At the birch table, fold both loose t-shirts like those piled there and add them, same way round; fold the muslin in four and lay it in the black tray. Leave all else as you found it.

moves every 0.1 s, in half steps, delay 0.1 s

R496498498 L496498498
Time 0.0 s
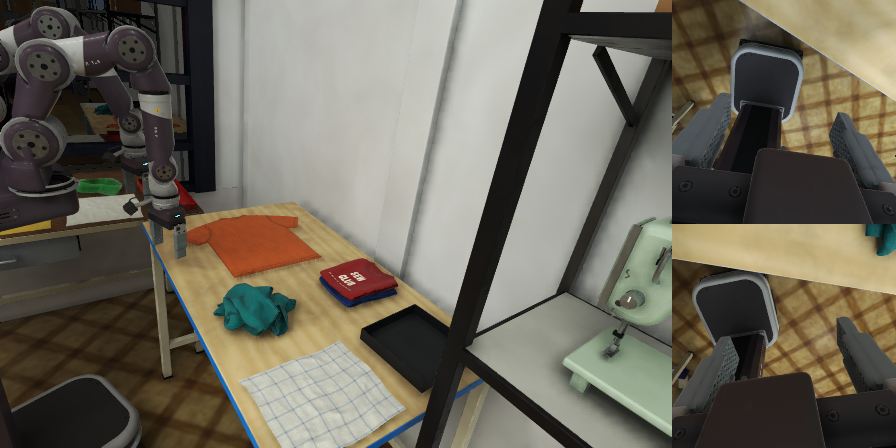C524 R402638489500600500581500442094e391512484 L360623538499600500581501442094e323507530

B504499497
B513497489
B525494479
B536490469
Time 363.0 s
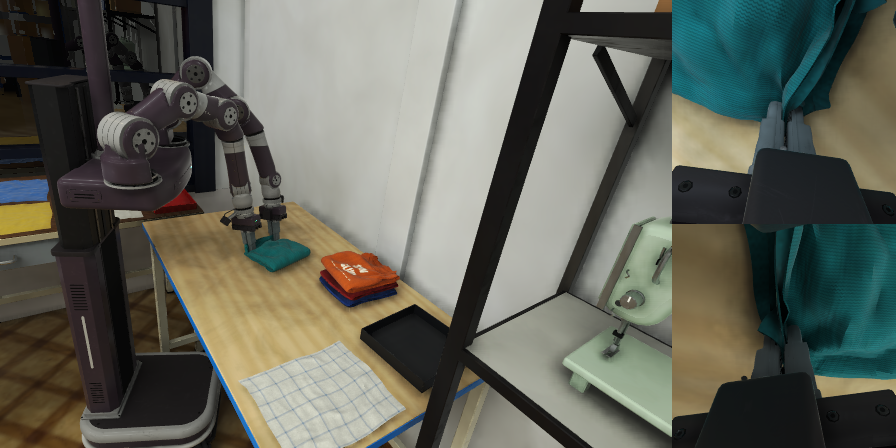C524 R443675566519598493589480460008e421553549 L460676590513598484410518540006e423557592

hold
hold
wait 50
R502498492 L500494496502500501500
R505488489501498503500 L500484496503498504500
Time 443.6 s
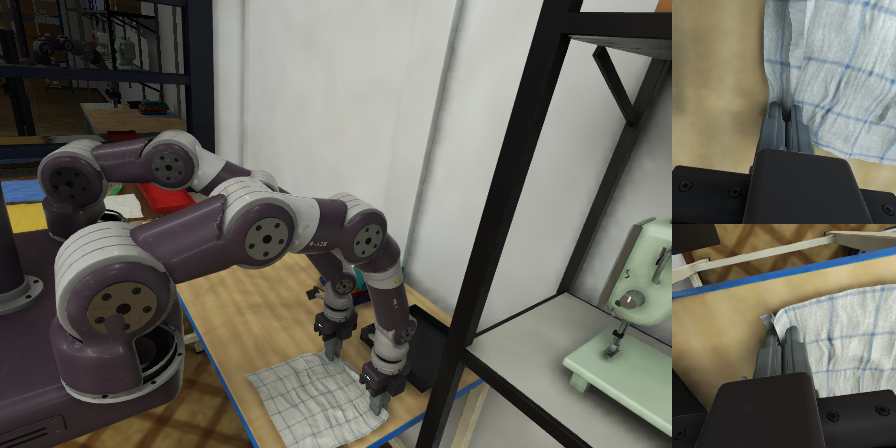C524 R544676405501600500418501443006e513559384 L518677441500600500418500443006e470569432

R493504497499500502495
hold
L494504499
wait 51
R495500497500500500500 L494500499500500500500
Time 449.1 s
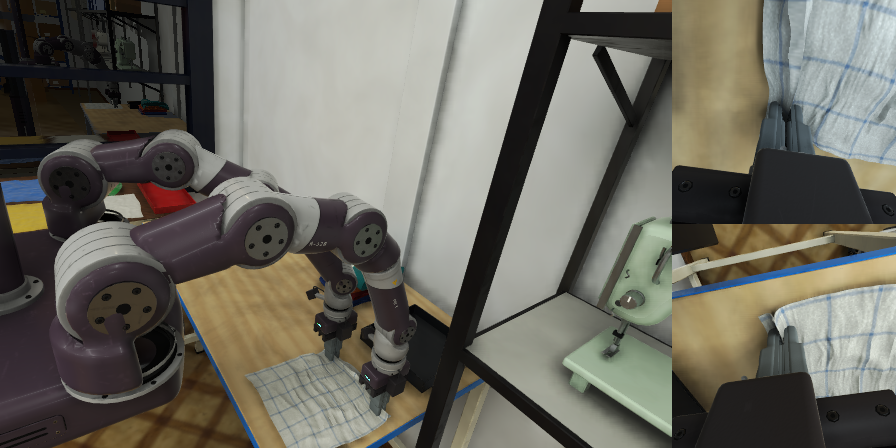C524 R544676405501600500418501443002e513559384 L518677441500600500418500443006e470569432

R495494497 L494494499501500498500
R496482498504500497500 L496480498504500497495
R496468498508500497500 L496468498506500496500
R492460494508500497500 L489462495508500497500
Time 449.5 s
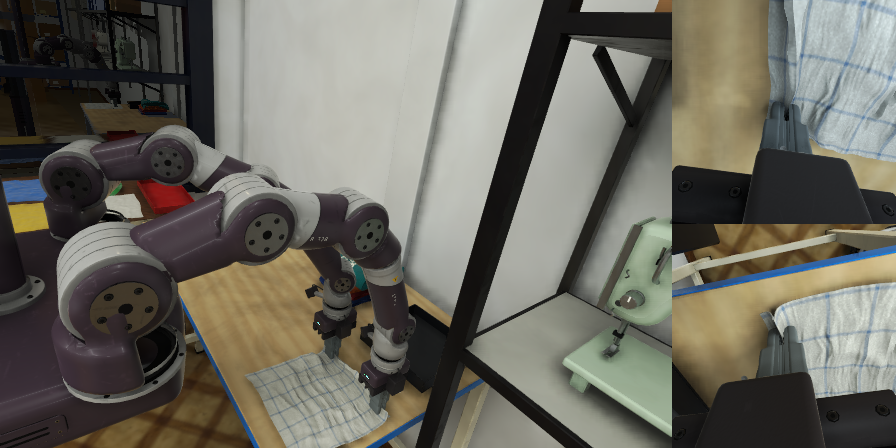C524 R544674405502600502418503443002e513557383 L517674441502600502418502443002e470566432

R485460490509500495500 L485460490511500496500
R481462489511500496500 L482462487511502496500
R477464487511500496500 L480464486509502495500
R476468486509502495500 L476468484509500495500
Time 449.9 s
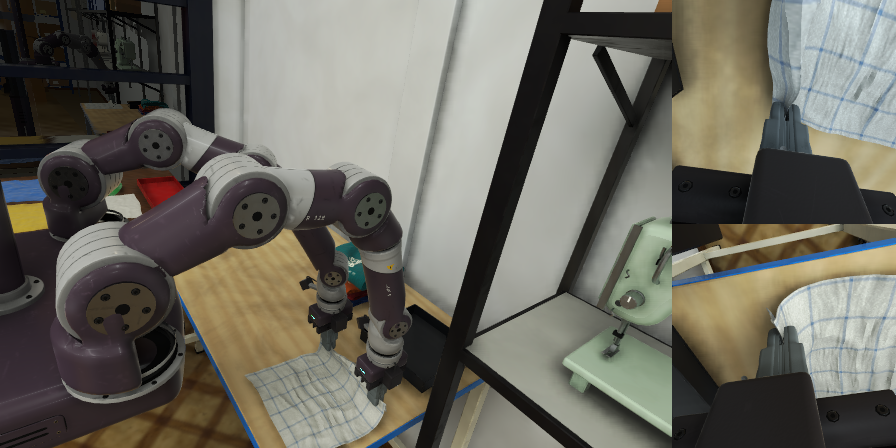C524 R541665402505599510418510444002e512547380 L514666439505599510418510444002e468556428

R473472483508502497500 L471472482511500496500
R470476479510500498500 L470478479510500498500
R468482478511500496500 L468482478508500497500
R466486477509500495500 L466486477509500495500
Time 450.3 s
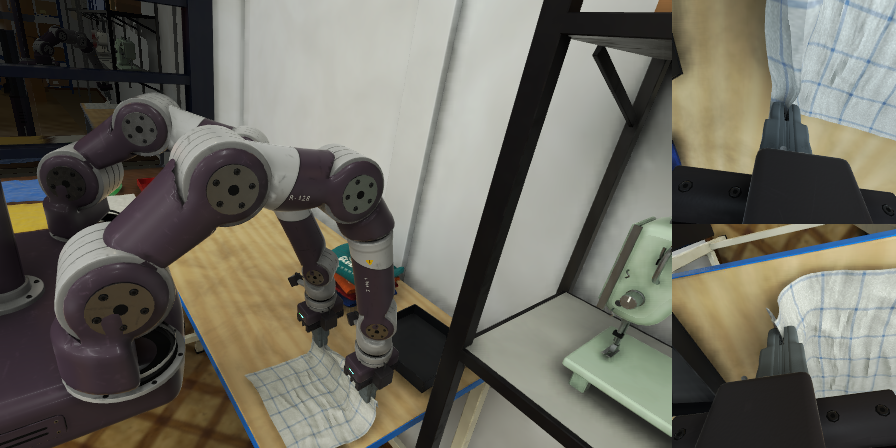C524 R535659398508598517418516445002e508539375 L508661435508598517418516445002e465547423

R463490476509500495500 L464488478509502495500
R461494475509502495500 L465492477509502495500
R460498477506502496500 L465496477508500497500
R460502477504500495500 L465502477506500496500
